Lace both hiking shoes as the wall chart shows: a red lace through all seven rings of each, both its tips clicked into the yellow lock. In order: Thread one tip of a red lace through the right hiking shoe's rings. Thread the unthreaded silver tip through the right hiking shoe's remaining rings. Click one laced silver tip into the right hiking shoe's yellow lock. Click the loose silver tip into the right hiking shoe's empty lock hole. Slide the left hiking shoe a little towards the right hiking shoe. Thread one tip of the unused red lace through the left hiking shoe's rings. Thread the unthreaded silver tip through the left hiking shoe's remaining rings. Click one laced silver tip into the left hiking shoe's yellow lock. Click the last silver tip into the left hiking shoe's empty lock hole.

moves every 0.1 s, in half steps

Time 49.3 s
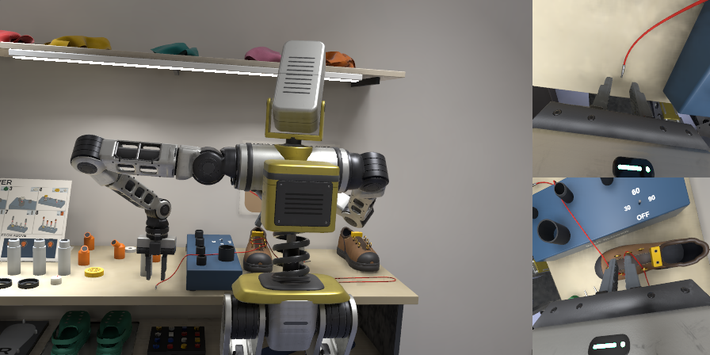C508 R499601685457590499496500600013e580577652 L424631615500600500600500507032e390534567

hold
hold
L500522503500492500485
L501544504500486500500
L501544504
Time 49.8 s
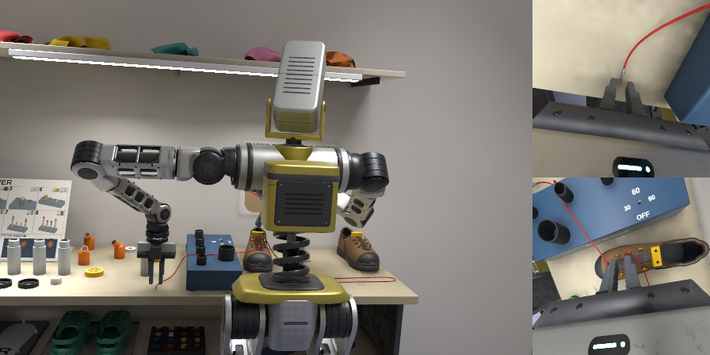C508 R499601685457590499496500600013e580577652 L424635615500600500599500513017e390539567

L501530502
L502514499
L500504500
L500504500500498500483
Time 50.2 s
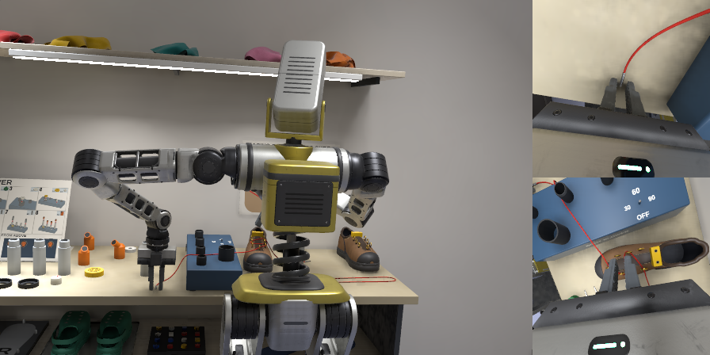C508 R499601685457590499496500600013e580577652 L424639615500600500599500513017e390543567

hold
hold
hold
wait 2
R504500499500500497500 L499476498
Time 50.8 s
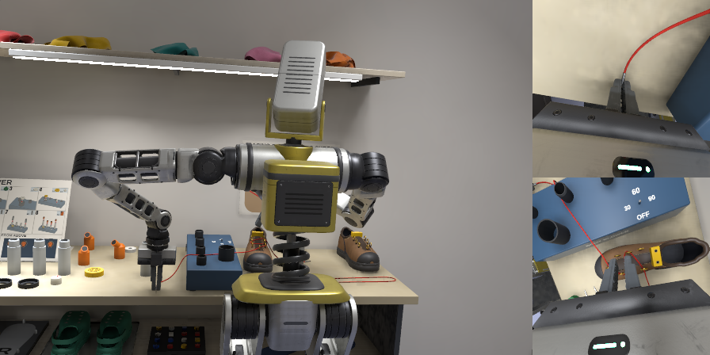C508 R499601685457590499496500600013e580577652 L424639615500600500599500514004e390543567

R507500499503500495500 L497448500
R509500498505500496500 L500436503
R510502497503500498500 L504442505500502500500
R510502497505500496500 L513454523503514500500
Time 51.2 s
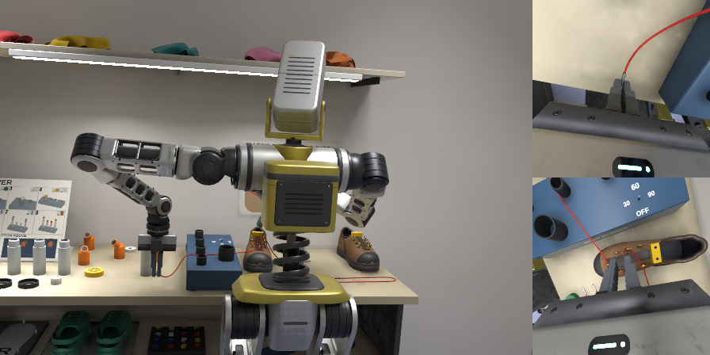C508 R501601685460592501496497600013e582577652 L424627616500600500599500514004e390531567

R509500498505502496500 L525468544507528502500
R509500498503502495500 L541482557511538504500
R507500497503500495500 L554490562512542503500
R507500497 L563484560512544503500
